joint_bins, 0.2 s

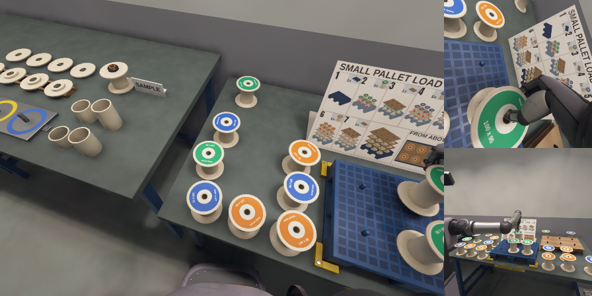R joints 131 95 60 85 -89 -83 -26, 389 -506 187, -30 -12 -95, 91 25 -32, 18, tips 12 14 104, 17 47 104, 3 43 105, -10 43 101. Torso joints 713. Base. Camera 122 2 635, 57 4 -82, 7 -100 0

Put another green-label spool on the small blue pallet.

128 127 128 127 129 129 128 11 128 128 128 128 128 128 128 128 128 128 128 128 128 128 128 128
